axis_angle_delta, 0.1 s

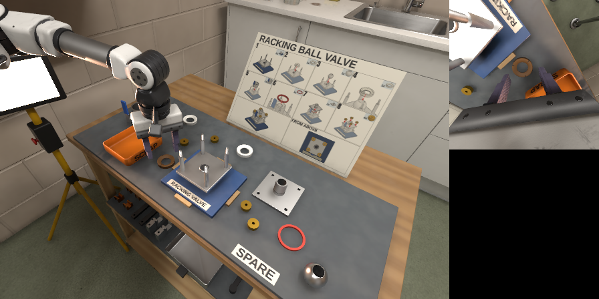R 594 -119 60, -1 0 -100, -82 57 1, 59. Camera 263 -472 504, 65 33 -69, 49 -87 5

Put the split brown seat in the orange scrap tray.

position: 0.0 -0.4 -0.9; rotation: -0.05 -0.05 1.00 7.3
